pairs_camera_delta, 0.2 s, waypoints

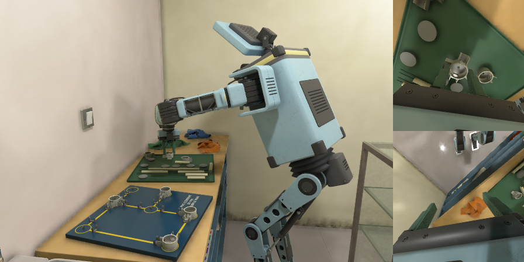R 294 -143 1642, 2 97 23, -64 19 -75, 110. L -149 114 1537, 1 98 22, 95 -8 30, 42. Base. Camera 1249, -2 -97 -23

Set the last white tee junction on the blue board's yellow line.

R: position x=+0 y=+0 z=+0 | L: position x=+0 y=-13 z=-34 rotation rx=+0.2 ry=+8.1 rz=+1.7 grip=-11 | base forward=+0 left=+0 turn_left=+0.0
